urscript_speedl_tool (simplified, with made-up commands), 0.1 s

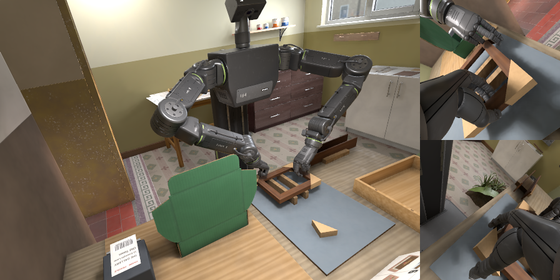R 118 566 763, -19 98 0, 80 15 59, 76, tips 13 -4 105, 20 83 105, 6 85 105, -8 33 56, -18 32 50. L 314 563 763, 10 99 -5, 90 -7 44, 19, tips 13 -23 104, 20 -55 105, 5 -55 105, -9 -36 47, -18 -35 43. Base. Camera 1442, -6 43 90, 99 13 0

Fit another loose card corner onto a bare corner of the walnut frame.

right: speedl(in_tool([0.005, 0.018, -0.033, 0.00, 0.00, 0.00]), a=5)
right: rq_move(18)
right: set_thumb([0.000, 0.000, 0.000])
right: set_index([0.000, 0.000, 0.000])
right: set_middle([0.000, 0.000, 0.000])
right: set_ring([0.000, 0.000, 0.000])
right: set_little([0.000, 0.000, 0.000])
left: speedl(in_tool([0.000, 0.000, 0.000, 0.00, 0.00, 0.00]), a=5)
left: rq_move(243)
left: set_thumb([0.000, 0.000, 0.000])
left: set_index([0.000, 0.000, 0.000])
left: set_middle([0.000, 0.000, 0.000])
left: set_ring([0.000, 0.000, 0.000])
left: set_little([0.000, 0.000, 0.000])
set_base([0.000, 0.000, 0.00])
